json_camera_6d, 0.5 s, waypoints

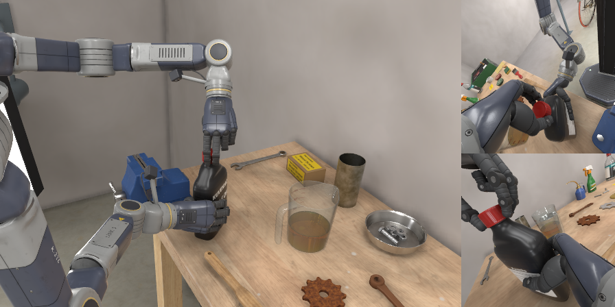R -45 124 1065, 32 -6 95, 95 8 -32, 50, tips 20 6 125, 20 72 127, 3 71 126, -12 69 121, -27 67 109. L -45 7 1005, -3 87 49, -4 -49 87, 30, tips 27 -20 124, 24 -66 126, 5 -63 125, -10 -43 56, -22 -42 51. Camera 1599, 4 -87 -49
{"right": {"position": [-0.045, 0.124, 1.065], "rotation": [0.059, -0.995, -0.079, 0.946, 0.082, -0.315], "gripper": 0.050, "thumb": [0.020, 0.006, 0.125], "index": [0.020, 0.072, 0.127], "middle": [0.003, 0.071, 0.126], "ring": [-0.012, 0.069, 0.121], "little": [-0.027, 0.067, 0.109]}, "left": {"position": [-0.045, 0.007, 1.005], "rotation": [-0.999, -0.012, -0.049, -0.037, -0.492, 0.870], "gripper": 0.030, "thumb": [0.027, -0.020, 0.124], "index": [0.024, -0.066, 0.126], "middle": [0.005, -0.063, 0.125], "ring": [-0.010, -0.043, 0.056], "little": [-0.022, -0.042, 0.051]}}

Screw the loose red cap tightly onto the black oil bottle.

{"right": {"position": [-0.046, 0.124, 1.066], "rotation": [0.061, -0.995, -0.081, 0.951, 0.083, -0.297], "gripper": 0.071, "thumb": [0.018, -0.002, 0.124], "index": [0.021, 0.091, 0.125], "middle": [0.003, 0.088, 0.125], "ring": [-0.012, 0.086, 0.121], "little": [-0.027, 0.088, 0.110]}, "left": {"position": [-0.046, 0.007, 1.005], "rotation": [-0.999, -0.022, -0.035, -0.020, -0.492, 0.870], "gripper": 0.049, "thumb": [0.018, -0.011, 0.124], "index": [0.024, -0.077, 0.126], "middle": [0.005, -0.079, 0.125], "ring": [-0.010, -0.041, 0.060], "little": [-0.022, -0.041, 0.052]}}
